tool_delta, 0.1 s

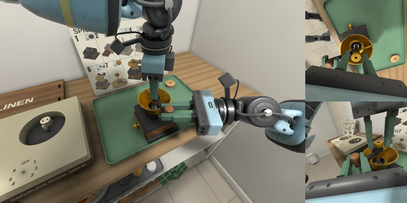R 35 253 206, -99 13 8, 8 -2 100, 22. L 6 241 278, 0 100 -1, 13 0 99, 35. Base. Head -2 46. Camera 420, 0 72 69, 100 0 0

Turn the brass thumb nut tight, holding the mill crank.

R500500500500500500478 L500500501500500500479 B500500500 E500499
